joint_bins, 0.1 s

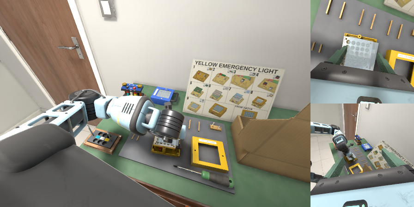R joints 80 57 -14 126 -71 72 -20, 375 -186 1350, 41 84 -35, 88 -25 41, 110. L joints 84 33 -83 123 -136 101 99, 442 129 963, 46 12 -88, 25 -97 0, 87. Torso joints 485. Base. Camera 130 39 1416, 67 35 -66, 46 -89 0

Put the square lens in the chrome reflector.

130 128 128 128 128 129 129 255 131 129 126 130 129 128 130 196 127 128 128 128
